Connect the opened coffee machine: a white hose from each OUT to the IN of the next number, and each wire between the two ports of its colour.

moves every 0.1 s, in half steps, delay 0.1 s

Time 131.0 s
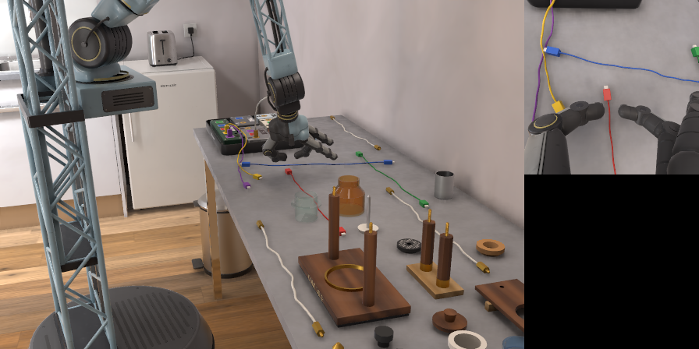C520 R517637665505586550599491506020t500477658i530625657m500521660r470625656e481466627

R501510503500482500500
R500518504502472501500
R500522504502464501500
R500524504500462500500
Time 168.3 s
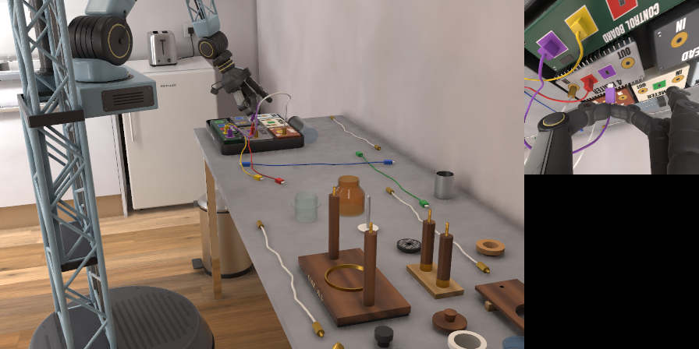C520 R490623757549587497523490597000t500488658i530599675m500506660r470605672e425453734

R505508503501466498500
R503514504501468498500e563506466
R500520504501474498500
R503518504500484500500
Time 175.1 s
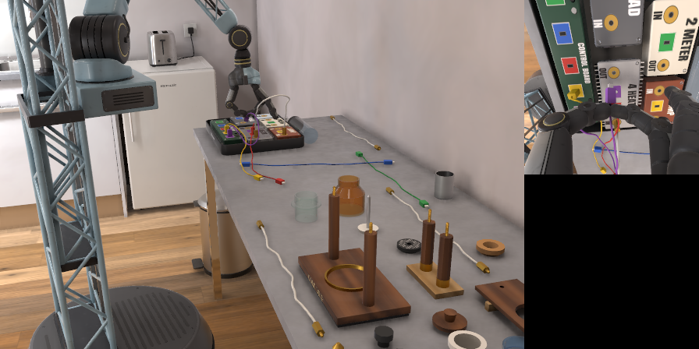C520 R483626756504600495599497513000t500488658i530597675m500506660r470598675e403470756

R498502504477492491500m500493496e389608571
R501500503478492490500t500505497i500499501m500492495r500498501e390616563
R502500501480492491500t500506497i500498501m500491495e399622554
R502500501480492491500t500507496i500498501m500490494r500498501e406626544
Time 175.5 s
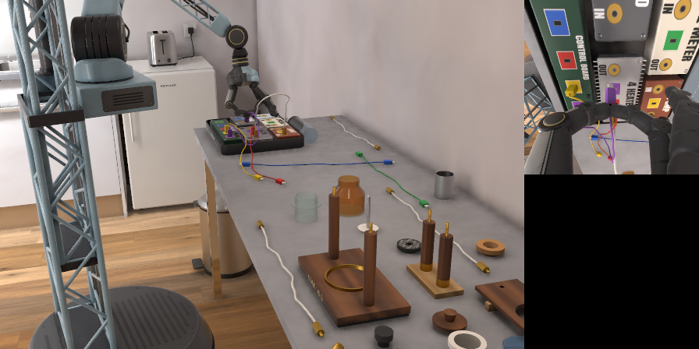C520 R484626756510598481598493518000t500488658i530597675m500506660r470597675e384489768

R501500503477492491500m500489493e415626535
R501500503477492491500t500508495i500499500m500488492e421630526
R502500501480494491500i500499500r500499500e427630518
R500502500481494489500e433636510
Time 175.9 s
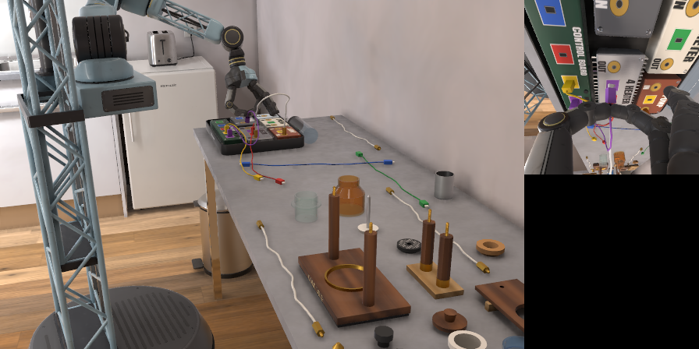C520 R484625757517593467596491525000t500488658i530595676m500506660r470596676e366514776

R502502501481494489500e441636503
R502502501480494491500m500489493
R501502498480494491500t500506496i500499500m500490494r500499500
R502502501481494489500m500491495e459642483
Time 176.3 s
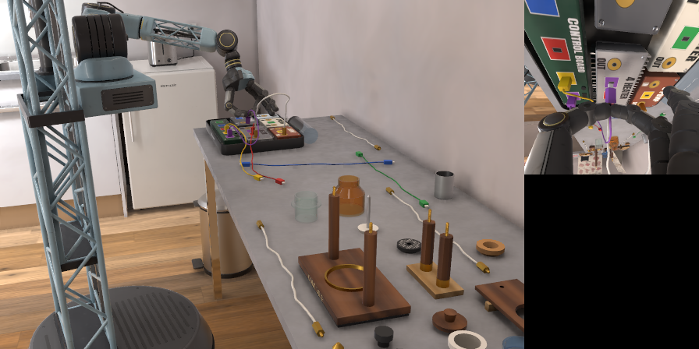C520 R485625757526586456595487530000t500488658i530595676m500506660r470595676e354539777

R500502500481494489500t500504498m500494497e465664476
R499502502483494490500i500501500m500493496r500501500e474640475
Rt500505497m500492495
R501500498t500506496m500491494
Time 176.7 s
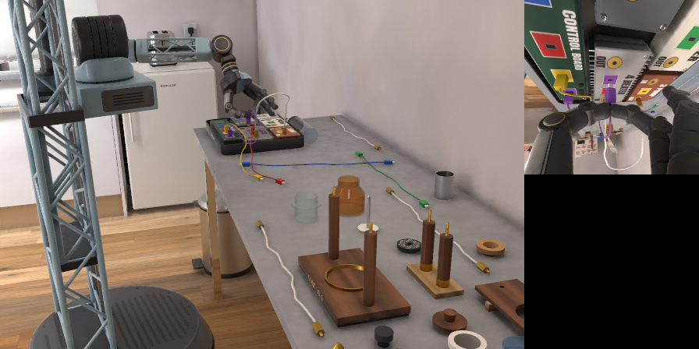C520 R485625757533578447592485536000t500488659i530594676m500506661r470595676e348565773

R501500498500500500500m500491495
Rt500504498m500494497
Ri500501500r500501500
Ri500502499r500502499
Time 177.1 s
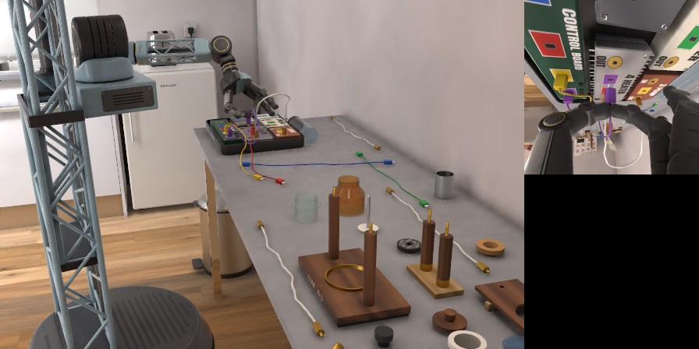C520 R485625756534578447592484536000t500488659i530595676m500506661r470595676e347568772

R501500498498496499500
R501500498498486499500
R501500498497474496500e461488488
R502502496494458495500i500501500r500501500
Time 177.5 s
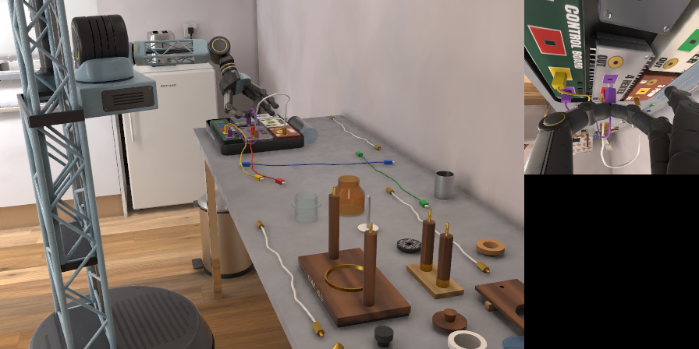C520 R485625756537577449590485542000t500488659i530597675m500506661r470597675e346568772

R502502496493446492500t500505497m500493496
R503504495493442492500i500499501m500492495r500499501
R503500495495446491500t500506496i500498501m500490494r500498501e437474474
R503500495497458492500t500507496m500489494
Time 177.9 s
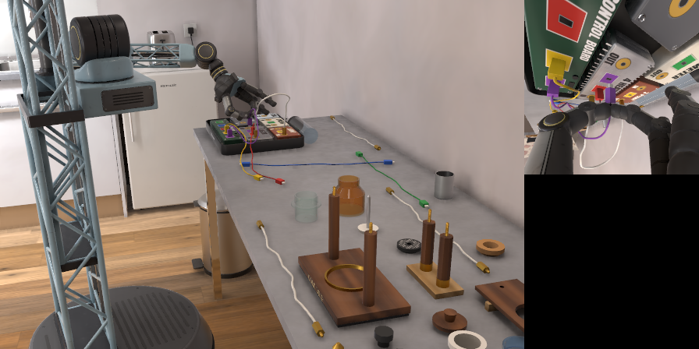C520 R486626756557573463568484572000t500488659i530597675m500506661r470597675e333567767

R502498496498472495500t500507495i500498500m500488493r500498500
R502500496499484497500r500498500
R501500498499490497500t500506497i500499500m500491495
Rt500504497m500494496
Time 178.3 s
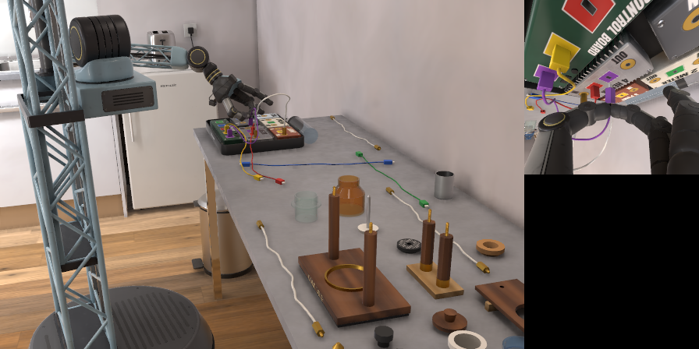C520 R487626755565571473553483583000t500488659i530594676m500506661r470594676e327562764

Ri500501500r500502500
Ri500502499r500503499
Ri500502499
R497502501i500502499
R492510503502500501500
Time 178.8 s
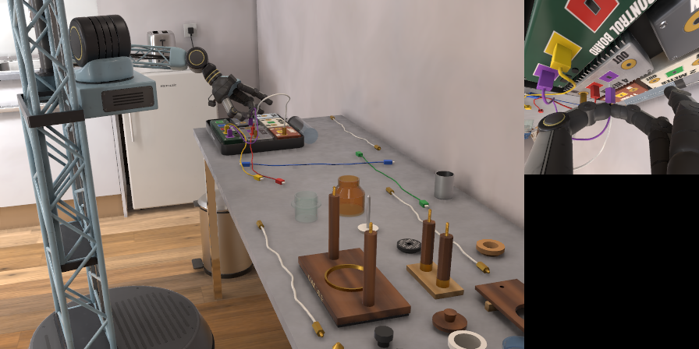C520 R487626755566570474552483584000t500488658i530596675m500506661r470597675e326563764

R489514504r500501500
R496512500
R504510497
R509508495
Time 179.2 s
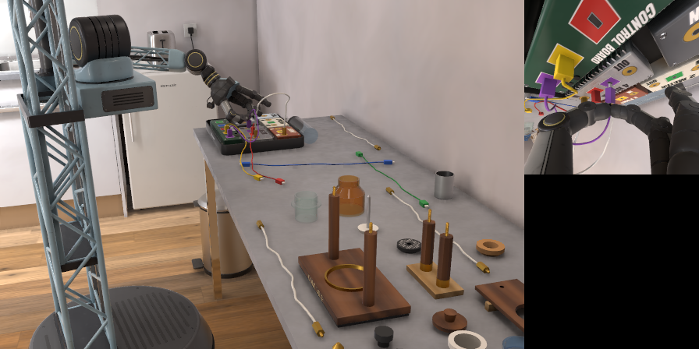C520 R485628756566571474552482584000t500488658i530597675m500506661r470598675e325563763

R507506495
R504504497
R501504498
R500504500
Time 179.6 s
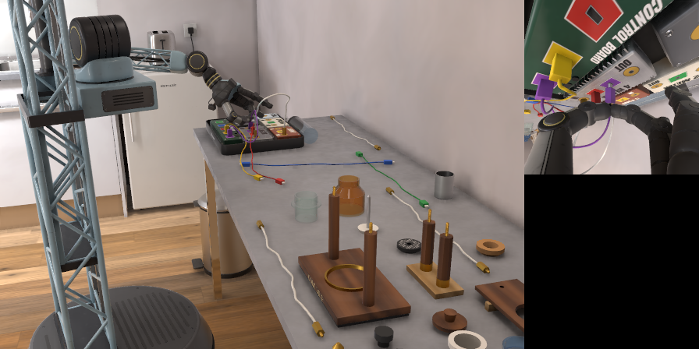C520 R487629755566571474552482584000t500488658i530597675m500506661r470598675e326564764

R500502500501500503500
R501502503502500505500
R501500503505498509500i500499501m500493496r500498500
R500498504508496515500r500499500
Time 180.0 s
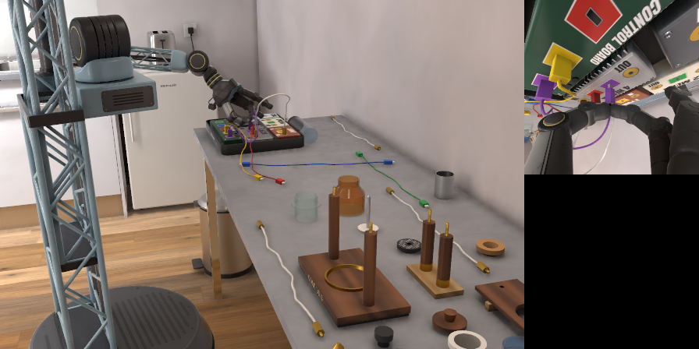C520 R487630756564573475552483584000t500488658i530597675m500506660r470598675e327562764

R500498504510496520500r500499500
R499498506510496525500
R500498504510496525500t500506497i500499500m500492495r500499501
R499498506511496523500m500490495
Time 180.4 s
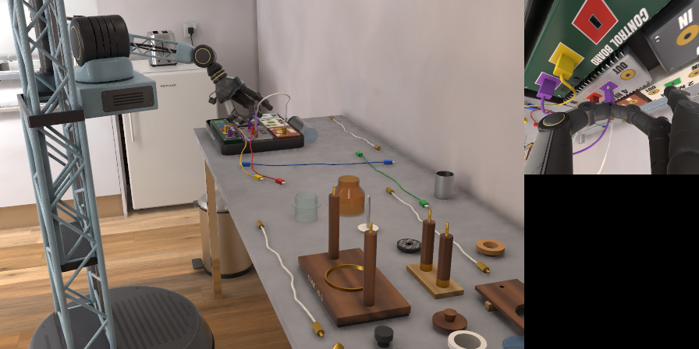C520 R486630757553583482552485584000t500488658i530596676m500506660r470596675e334550769

R500498504510496520500t500507496i500499500m500489494
Rt500508496m500488493
R500500500502500505500t500508495r500499500
Rt500507496i500499500m500490494
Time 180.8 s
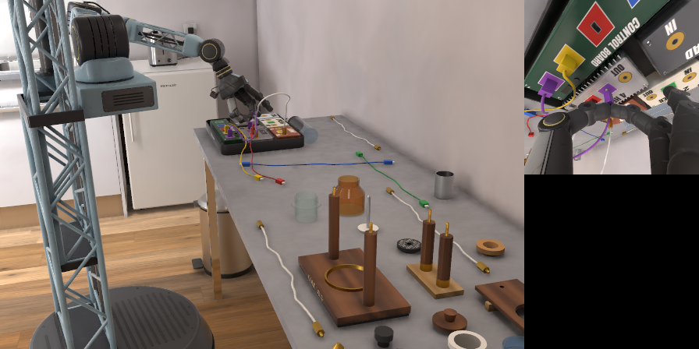C520 R486630758544589488552486585000t500488658i530595676m500506660r470595676e343538773

Rt500506497m500491495r500499500
Rt500504498m500494497
Ri500502500r500501499
Ri500503499r500503499
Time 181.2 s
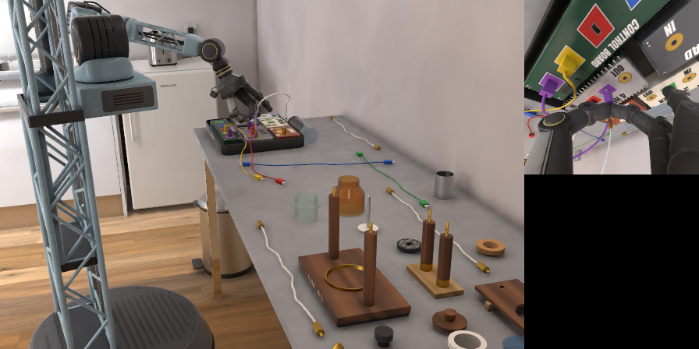C520 R485629758544589488552486584000t500488659i530595676m500506661r470595676e343538773

R501504498t500503498i500505498m500495497r500505498
R502508496i500507497r500507497
R503512495i500509496r500508496
R502514496i500508496r500508496
R502516496i500505497m500495498r500506497
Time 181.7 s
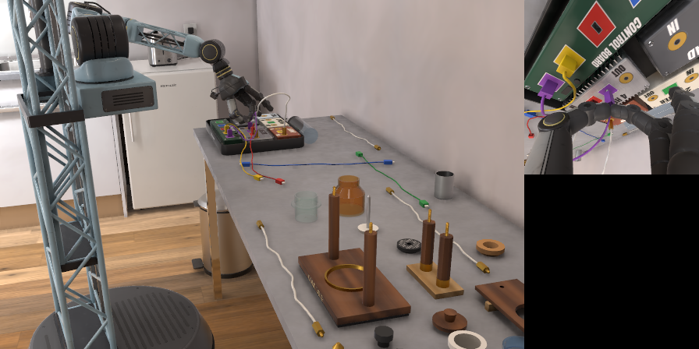C520 R486630757544589488552486584000t500488658i530604672m500507660r470603672e343538773

R501518498r500504498
R501520498
R503522499
R503522499
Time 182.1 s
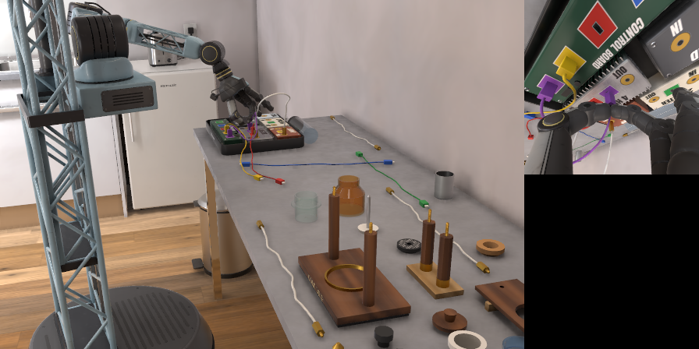C520 R486632757544589488552486584000t500488657i530607670m500507659r470608670e344539773

R504526497r500501499
R503524499i500501499e504520502
R503526499e505524504
R503530499i500502499m500495500
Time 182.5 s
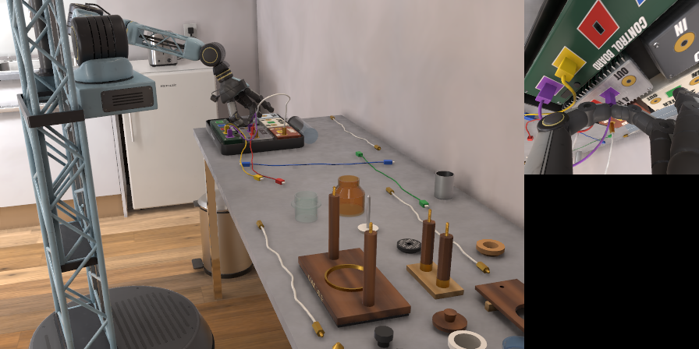C520 R486633757544589488552486584000t500488656i530608670m500507658r470609669e344540774

R504534500
R502500501i500501499
Rt500502502
R504504500r500501499
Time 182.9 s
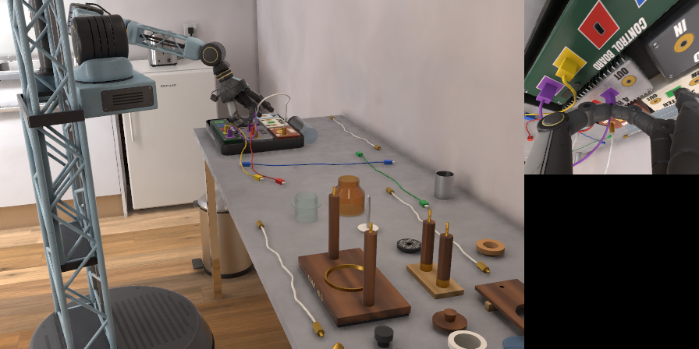C520 R486632757543589488552486584000t500488657i530609669m500507659r470609669e344540774

hold
Ri500501500
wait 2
R501504498
R501502498
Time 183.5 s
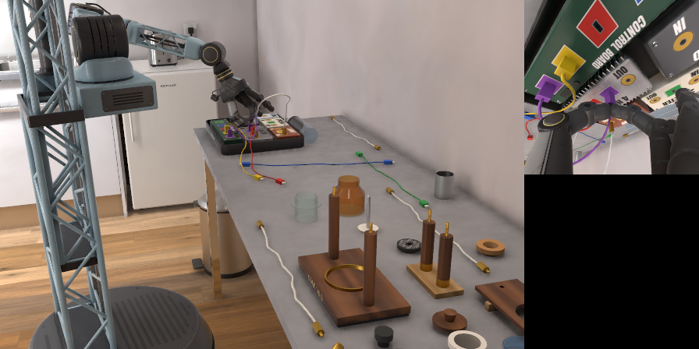C520 R486632757544589488552486584000t500488657i530610668m500507660r470610668e344540774

hold
hold
R500500500
hold
hold
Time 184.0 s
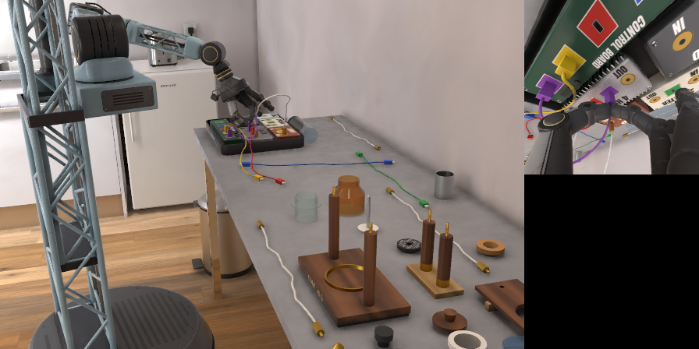C520 R486632757544589488552486584000t500488658i530610668m500507660r470610668e344539774

hold
R500500500
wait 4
R500500500
hold
hold
hold
Rt500502499i500501499m500496498r500501500
Rt500498499i500506496m500502499r500506496
Rt500492500i500512491m500510500r500511492
Rt500490500i500513490m500514500r500513490
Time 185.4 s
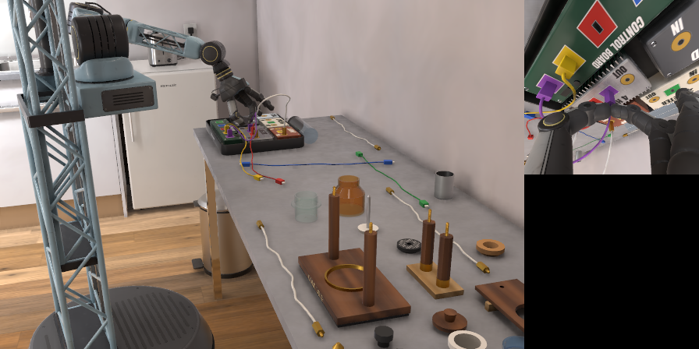C520 R486632757544589488552486584000t500487658i530612667m500507660r470612667e344539773

hold
hold
hold
hold
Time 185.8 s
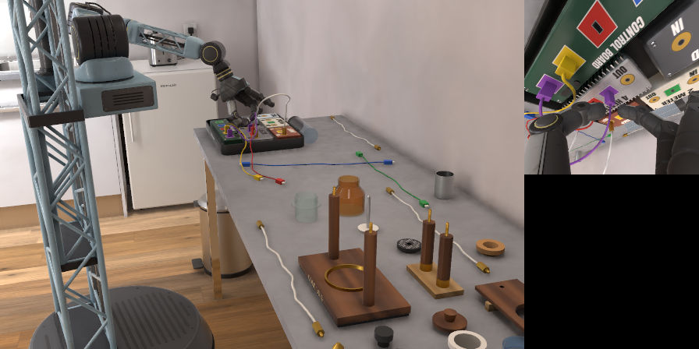C520 R486632757544589488552486584019t500478658i530624657m500520660r470625657e344539773

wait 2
R495498502
R481492511
R469480518
R463458522501500503500
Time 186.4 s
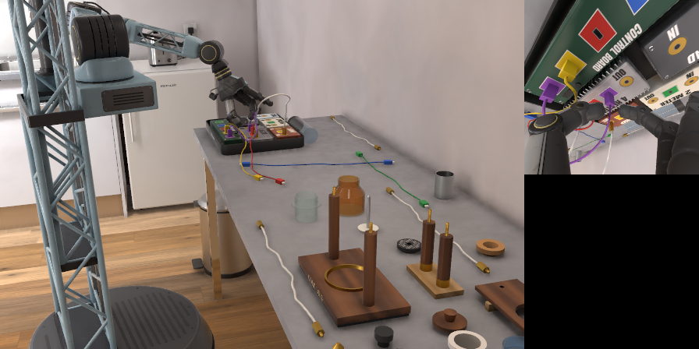C520 R484631759544589488552486584020t500478658i530624657m500521660r470625657e342538773

R467432518501500507500e478448485
R481404511501500512500e496424489
R492388503502498514500e511412492
R499376502502498514500
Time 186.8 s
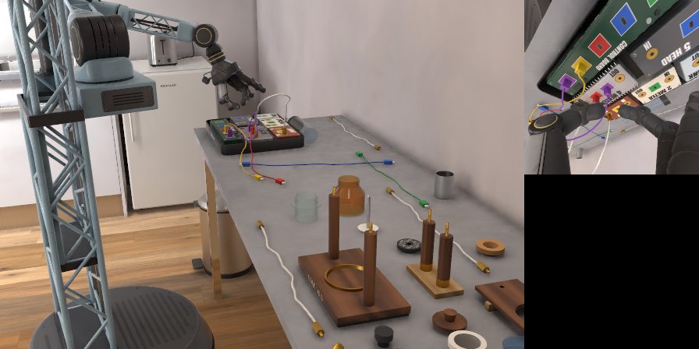C520 R478615762539591489552488584020t500478658i530624657m500521660r470625657e337528770

R500376500501498516500
R499386502502500514500
R500404500501500512500
R500430500500500509500
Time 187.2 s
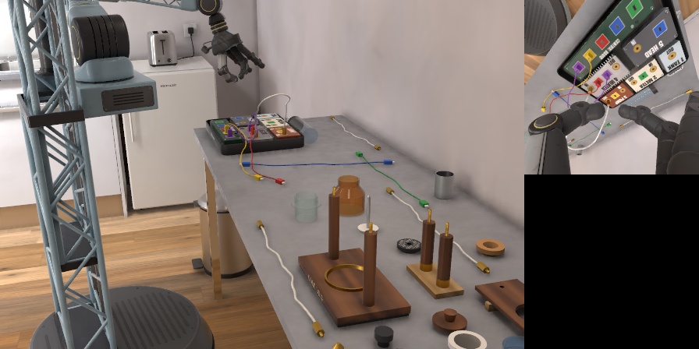C520 R477592762530595492552491585020t500478658i530624657m500521660r470625657e341509767

R500456500499500506500
R502480501
hold
hold
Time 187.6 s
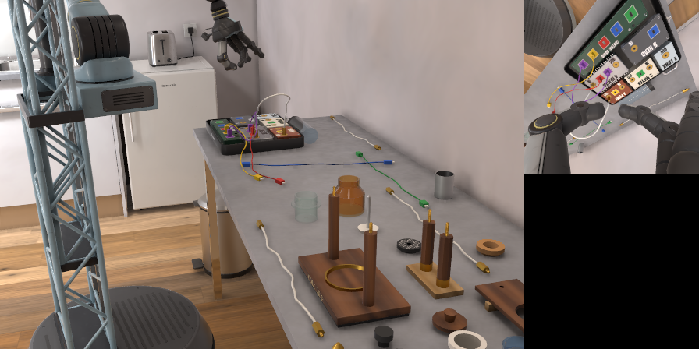C520 R477583763526596491552493585020t500478658i530624657m500521660r470625657e343501765

hold
R500500482503490504500
R496498463504478506500
R495496436505466509500
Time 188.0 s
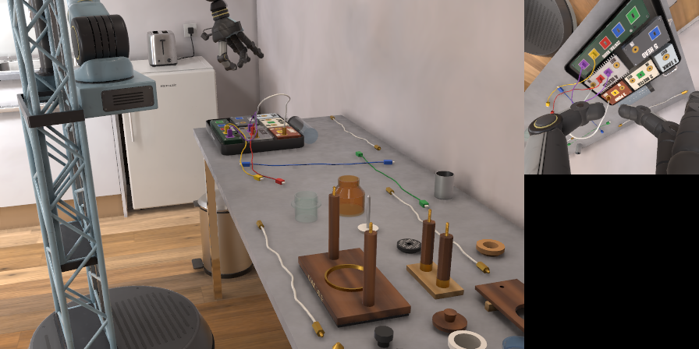C520 R477583761525596493548493587020t500478658i530624657m500521660r470625657e344500765

R495496418506454512500
R497498410505448513500
R499500409502446514500e573408468
R502506408501446516500
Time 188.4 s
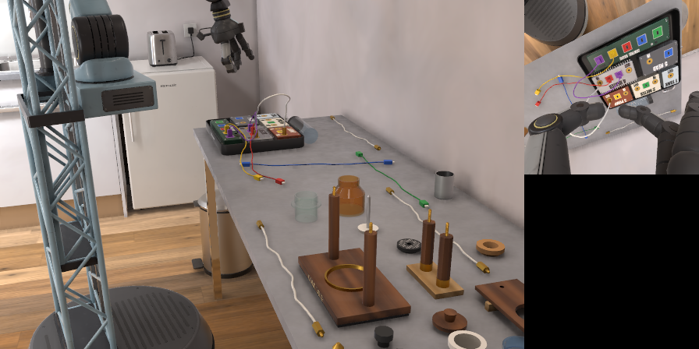C520 R475583745518598504518492598020t500478658i530624657m500521660r470625657e352482759

R508512409499444517500
R516518406497442516500
R522520408495440515500
R523524411494442517500e616498507
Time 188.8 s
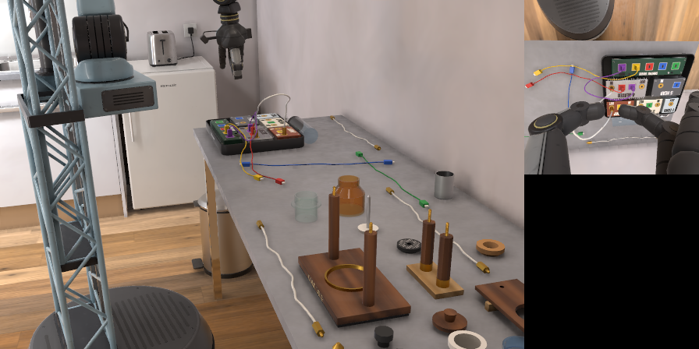C520 R477586726503600509478492597020t500478658i530624657m500521660r470625657e373465753

R524528407491440518500e612524520
R526532404488436516500e612520511
R527530402489434515500e608508496
R529530398487432514500e598510494
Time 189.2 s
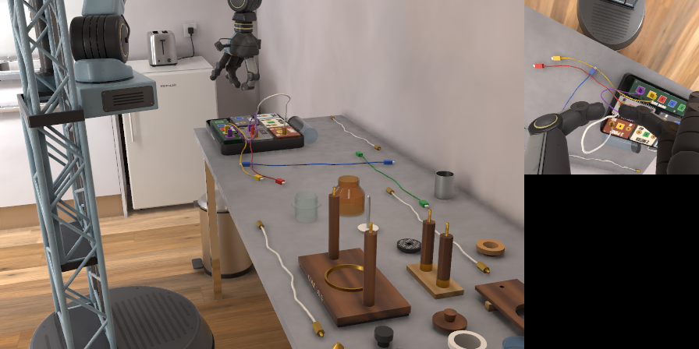C520 R481592707489599502439492579020t500478658i530624657m500521660r470625657e397466753

R528534400483432512500
R527536402480430510500
R528546405479430508500
R531558411480430506500e561530502
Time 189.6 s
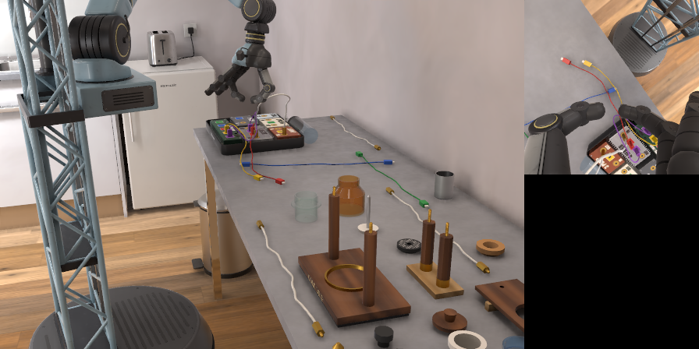C520 R486599686483597484409491541020t500478658i530624657m500521660r470625657e415468752

R537572418479432503500e563528497
R541584424478432500500e563534499
R540588430477432498500e563536499
R537586436478436494500e567530490
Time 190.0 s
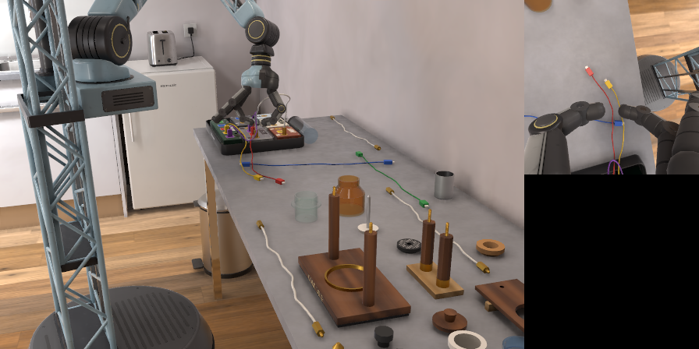C520 R494614668492593465401490495020t500478658i530624657m500521660r470625657e430474750

R534578443483442494500e571514472
R527564453486454493500e572500457
R523550462488462492500e568488446
R519542469493468492500e571482434
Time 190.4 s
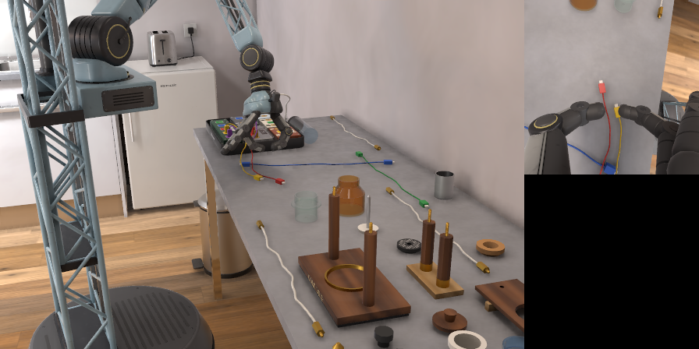C520 R501629657510589455409489459020t500478658i530625657m500521660r470625657e445478745

R516536472494474495500
R511526477494480495500
R507516486495486496500e547480438
R503508493499492497500e525490466
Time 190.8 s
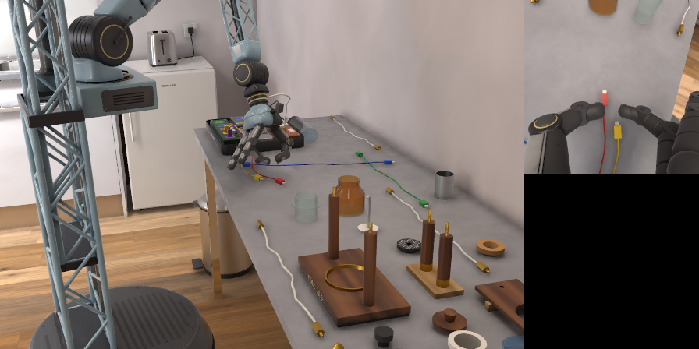C520 R504636652521586454418490444020t500478658i530625657m500521660r470625657e459474731

Re511496485
hold
hold
hold
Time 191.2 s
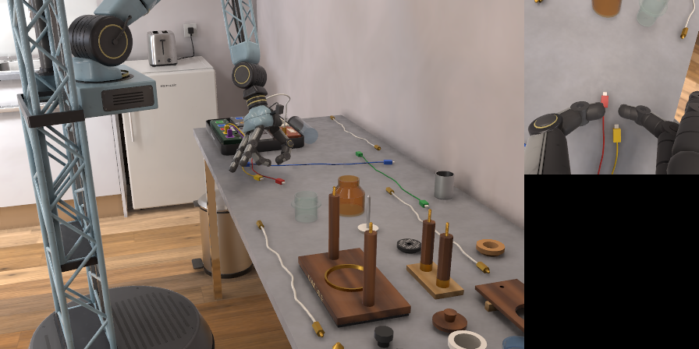C520 R504637651523586454419491442020t500478658i530625657m500521660r470625657e463473727

R502520510
R502538519500498500500
R502548519
R500542513
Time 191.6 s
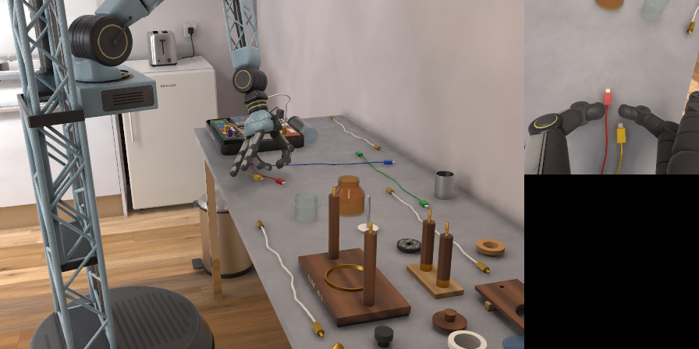C520 R504642654523586454419490442020t500478658i530625657m500521660r470625657e465476727

R500526504
R501508503
hold
hold
